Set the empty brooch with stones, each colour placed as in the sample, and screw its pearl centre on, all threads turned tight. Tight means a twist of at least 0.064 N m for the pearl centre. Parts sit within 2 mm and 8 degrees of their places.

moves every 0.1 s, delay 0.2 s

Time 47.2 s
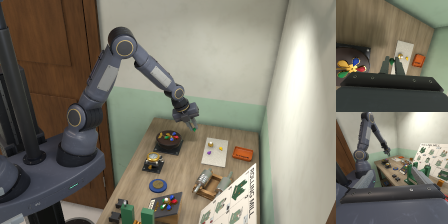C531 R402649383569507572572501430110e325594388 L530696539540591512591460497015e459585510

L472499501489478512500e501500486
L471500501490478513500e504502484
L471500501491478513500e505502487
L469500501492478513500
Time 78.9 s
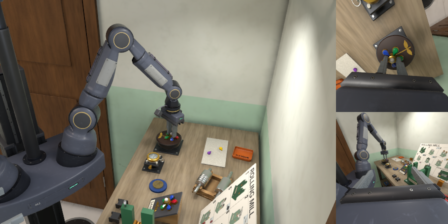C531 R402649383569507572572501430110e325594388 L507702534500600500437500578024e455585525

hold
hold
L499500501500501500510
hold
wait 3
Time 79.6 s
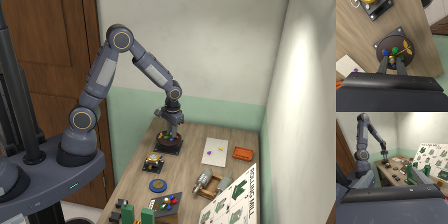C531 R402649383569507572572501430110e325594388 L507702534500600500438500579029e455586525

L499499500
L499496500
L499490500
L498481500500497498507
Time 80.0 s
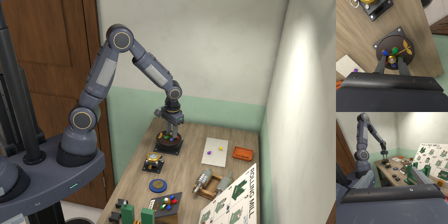C531 R402649383569507572572501430110e325594388 L506702534500600500438500579034e455585525

L496471500501493495500
L492467499502488491518
L488469497503482486500
L485473496502477482510
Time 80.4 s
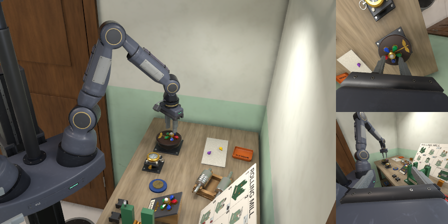C531 R402649384569507572572501430110e325594388 L505692534507600502432503573051e444581525

L483477494501475481500
L482480494499477482514
L482482495498480483500
L483484496498484486500
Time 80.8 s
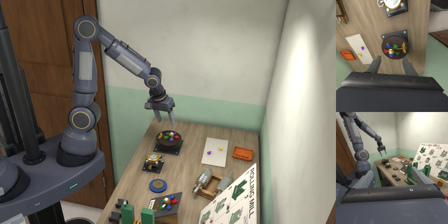C531 R402649383569507572572501430110e325594388 L499682532530595510415523547075e420577525

L487489496499490492500
L492493498499495496500
hold
hold
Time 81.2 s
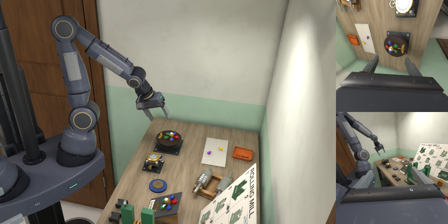C531 R402649383569507572572501430110e325594388 L493677530542590514412536532075e406577521

hold
hold
hold
hold
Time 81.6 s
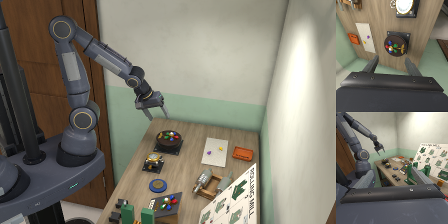C531 R402649383569507572572501430110e325594388 L493677530542590514412536532075e406577521

hold
hold
hold
hold
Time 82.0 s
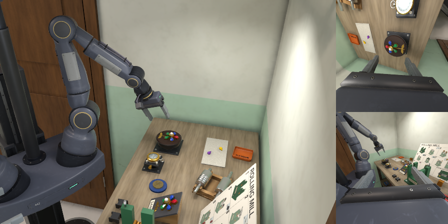C531 R402649383569507572572501430110e325594388 L493677530542590513412536532075e406577521

hold
hold
hold
hold
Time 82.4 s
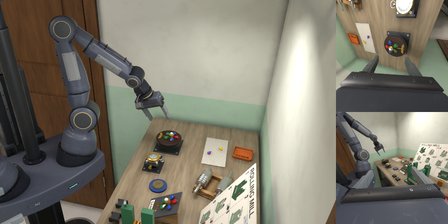C531 R402649383569507572572501430110e325594388 L493677530542590513412536532075e406577521

done
